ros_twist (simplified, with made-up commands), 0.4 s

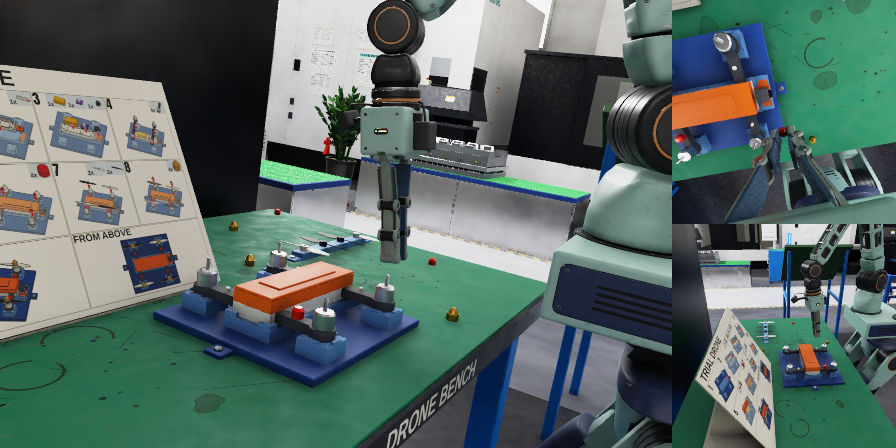R 309 110 97, -15 -1 -99, 5 -100 0, 13. Base. Camera -10 855 287, 47 -86 -21, -85 -50 13

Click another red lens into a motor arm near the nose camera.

twist: {linear: {x: 0.020, y: 0.121, z: -0.023}, angular: {x: -0.01, y: 0.01, z: -0.16}}
gripper: {position: 0.008}
cmd_vel: {linear: {x: 0.000, y: 0.000}, angular: {z: 0.000}}
